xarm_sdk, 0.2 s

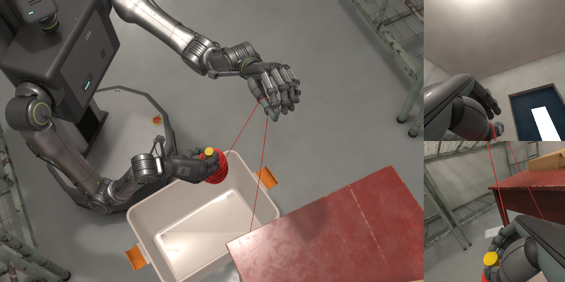R 591 -121 739, 12 77 -63, 99 -15 0, 23, tips 18 35 148, 25 77 149, 4 75 149, -15 68 143, -33 74 130. L 840 -177 1246, 60 -79 -14, -33 -8 -94, 13, tips 18 -40 148, 25 -71 149, 5 -72 149, -15 -72 145, -33 -75 130. Camera 1009 -769 2321, -24 39 -89, 93 35 -9
right.set_servo_cartesian([591.3, -120.5, 739.0, -180.0, -50.8, 81.1])
right.set_gripper_position(170)
right.move_thumb(17.6, 35.4, 147.8)
right.move_index(25.3, 76.8, 148.9)
right.move_middle(4.3, 75.2, 149.1)
right.move_ring(-15.0, 67.6, 143.2)
right.move_little(-33.1, 73.9, 130.3)
left.set_servo_cartesian([839.8, -177.3, 1246.5, -98.7, -17.6, -140.0])
left.set_gripper_position(98)
left.move_thumb(17.8, -40.3, 148.1)
left.move_index(24.8, -71.1, 149.2)
left.move_middle(5.0, -71.6, 149.1)
left.move_ring(-14.7, -72.1, 144.9)
left.move_little(-32.8, -74.7, 130.3)

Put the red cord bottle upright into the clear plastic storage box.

right.set_servo_cartesian([600.2, -136.5, 669.8, -180.0, -50.3, 77.9])
right.set_gripper_position(57)
right.move_thumb(22.0, 65.4, 136.7)
right.move_index(23.8, 58.6, 142.1)
right.move_middle(5.7, 62.8, 143.5)
right.move_ring(-15.0, 67.4, 143.1)
right.move_little(-33.1, 74.7, 130.3)
left.set_servo_cartesian([851.4, -184.4, 1284.2, -98.9, -10.4, -133.0])
left.set_gripper_position(99)
left.move_thumb(18.1, -40.5, 148.5)
left.move_index(24.8, -71.3, 149.3)
left.move_middle(5.0, -71.4, 149.3)
left.move_ring(-14.7, -72.2, 144.8)
left.move_little(-32.7, -74.7, 130.2)
